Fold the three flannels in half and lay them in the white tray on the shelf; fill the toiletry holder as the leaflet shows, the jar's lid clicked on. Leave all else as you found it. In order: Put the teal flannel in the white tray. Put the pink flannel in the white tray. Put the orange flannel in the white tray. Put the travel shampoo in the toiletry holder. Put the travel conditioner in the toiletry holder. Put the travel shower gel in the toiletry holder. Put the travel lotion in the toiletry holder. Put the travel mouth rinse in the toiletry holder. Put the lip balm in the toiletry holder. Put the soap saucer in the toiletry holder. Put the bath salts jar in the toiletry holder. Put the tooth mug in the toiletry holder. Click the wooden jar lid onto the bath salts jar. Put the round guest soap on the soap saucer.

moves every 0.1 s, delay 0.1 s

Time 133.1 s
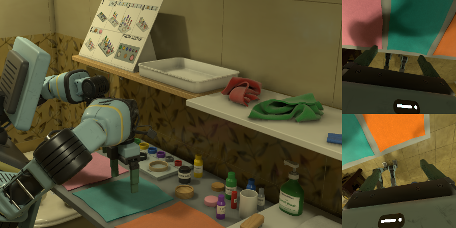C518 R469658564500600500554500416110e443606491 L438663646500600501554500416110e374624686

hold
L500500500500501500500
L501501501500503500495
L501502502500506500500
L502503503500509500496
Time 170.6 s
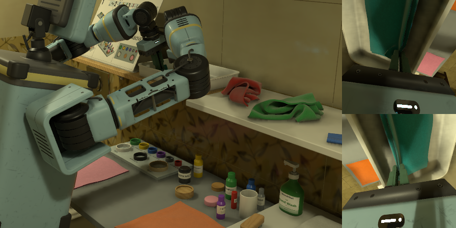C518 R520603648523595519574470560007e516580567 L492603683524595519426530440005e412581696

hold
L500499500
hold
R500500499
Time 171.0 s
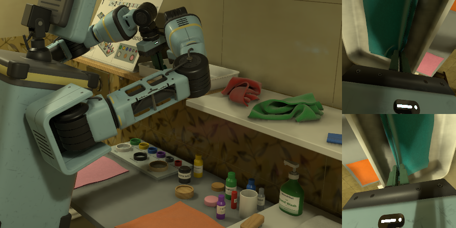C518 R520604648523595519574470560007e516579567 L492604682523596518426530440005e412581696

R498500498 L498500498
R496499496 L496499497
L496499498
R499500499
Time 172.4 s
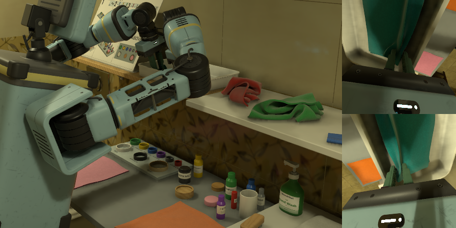C518 R519603647523596518574470560019e516579566 L491604682523596518426529440018e412581696

R497492497 L497492497e496490499
R496490497 L496490497e496487498
R495488497 L495488497e495487498
R495488497501500500500e497487496 L495488497e495488498
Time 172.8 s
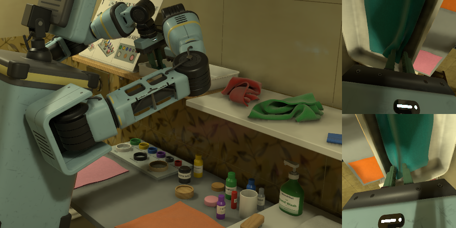C518 R517600646523596518574470560019e515577566 L490600681523596518425529440018e411578695

R496488496501500499500e497484492 L496487497501500499500
R496486496502500498503e497486494 L496486496502500497503
R495484496503500497500 L495484495503500496500e492486499
R494483496503500496510 L495483496503500496507e488481498
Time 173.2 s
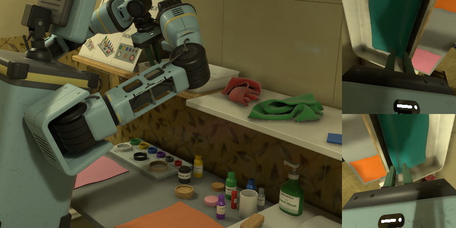C518 R515594645525595520574468560019e514572563 L488594679525595520426532441022e409573695

R495480495504500495500 L495481496504500495500
R495477495505500494504 L494478496505500494505
R496482496504500495500 L495481496504500495500
R497486498503500496500 L497486498503500496500
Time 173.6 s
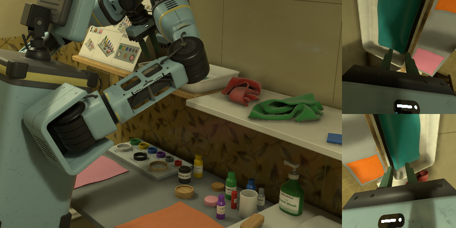C518 R513586643532591526571459557033e513567560 L485586677532591526429541443034e404567694

R499493500 L499493499502500498500
hold
hold
hold
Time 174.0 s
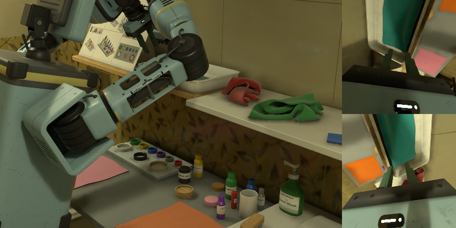C518 R512582642535589528569455556033e513565560 L485582676536589529431546444034e403565694

hold
B499503500
B499507500
B499512500
R498500501 B498517500
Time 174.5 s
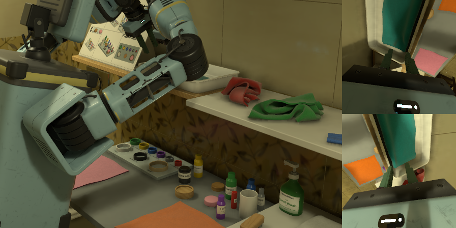C518 R512582643535589528569455556033e511565560 L484582677535589529430545444034e402565695

L499500502 B497522500
B497526500
B496529500
B496531500
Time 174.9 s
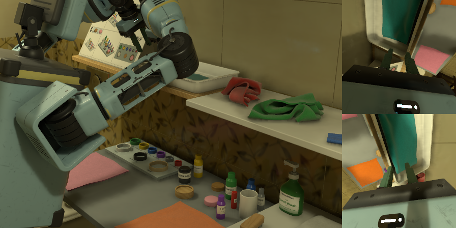C518 R505582649535589528569455556033e505565567 L477582684535589529430545444034e395565701

B496533500
B496535499
B495536499
B495536500
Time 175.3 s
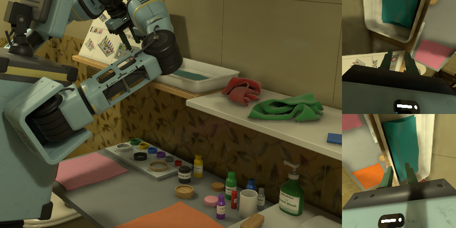C518 R494582659535589528569455556033e494565577 L466582694535589528430545444034e385565712

B495535500
B496534500
B496532500
B496529500
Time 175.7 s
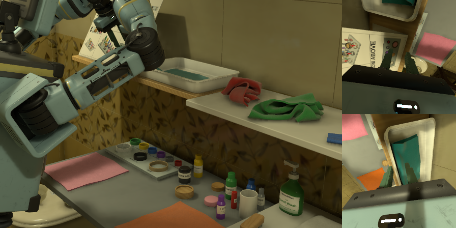C518 R482582670535589528569455556033e483565588 L455582705536589528430546444034e373565723

B497526500
B497523500
B498518500
B498513500
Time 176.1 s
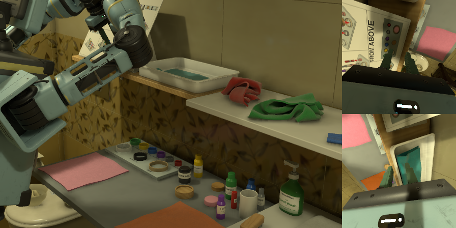C518 R473582679535589528569455556033e474565596 L446582713536589528430546444034e365565731

B499508500
hold
hold
hold
